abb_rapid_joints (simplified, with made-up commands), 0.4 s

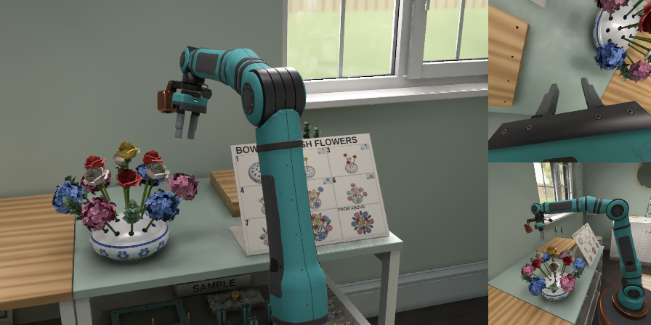R joints -22 11 81 14 95 -28, 690 306 1010, -22 17 -96, -74 61 28, 43. Base. Camera -901 122 1423, 95 0 -30, 0 -100 -1
MoveAbsJ [-22.0,11.0,81.4,13.9,94.6,-28.5], v10, fine, tool0;
g_MoveTo 43.5;
Set_base [0.0,0.0,0.0];

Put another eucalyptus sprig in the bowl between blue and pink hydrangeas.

MoveAbsJ [-13.2,11.0,80.2,11.0,93.5,-39.5], v300, fine, tool0;
Set_base [0.1,-0.2,0.0];
